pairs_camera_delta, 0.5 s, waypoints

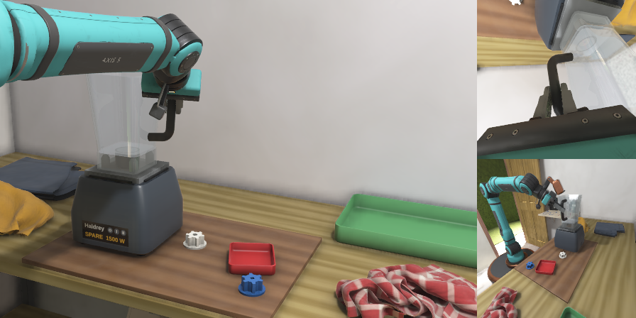R -140 -109 1140, -12 39 92, -99 -7 -10, 18. Camera 539, 3 -96 -28

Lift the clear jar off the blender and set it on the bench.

position x=+8 y=-58 z=+4 rotation rx=+0.0 ry=+0.0 rz=-0.2 grip=-18
